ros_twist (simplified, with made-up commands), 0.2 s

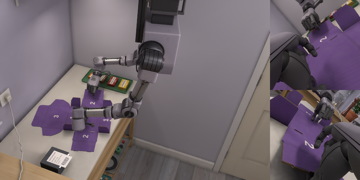R 388 -206 25, 6 33 -94, 18 93 33, 28, tips 16 17 108, 24 76 110, 5 44 74, -11 40 66, -27 37 60. L 410 43 26, 3 -39 -92, -9 92 -39, 41, tips 15 -9 118, 24 -86 121, 5 -44 75, -11 -40 66, -27 -38 60. Base. Camera 112 1337 1380, -1 -77 -64, -100 -5 7

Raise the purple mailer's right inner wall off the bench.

right_twist: {linear: {x: -0.001, y: 0.074, z: 0.116}, angular: {x: 0.34, y: -0.07, z: 0.00}}
right_gripper: {position: 0.028}
right_thumb: {thumb_x: 0.000, thumb_y: 0.000, thumb_z: 0.000}
right_index: {index_x: 0.000, index_y: 0.000, index_z: 0.000}
right_middle: {middle_x: 0.000, middle_y: 0.000, middle_z: 0.000}
right_ring: {ring_x: 0.000, ring_y: 0.000, ring_z: 0.000}
right_little: {little_x: 0.000, little_y: 0.000, little_z: 0.000}
left_twist: {linear: {x: 0.000, y: 0.000, z: 0.000}, angular: {x: 0.00, y: 0.00, z: 0.00}}
left_gripper: {position: 0.053}
left_thumb: {thumb_x: 0.002, thumb_y: -0.006, thumb_z: -0.005}
left_index: {index_x: 0.000, index_y: 0.000, index_z: 0.000}
left_middle: {middle_x: 0.000, middle_y: 0.000, middle_z: 0.000}
left_ring: {ring_x: 0.000, ring_y: 0.000, ring_z: 0.000}
left_little: {little_x: 0.000, little_y: 0.000, little_z: 0.000}
cmd_vel: {linear: {x: 0.000, y: 0.000}, angular: {z: 0.00}}
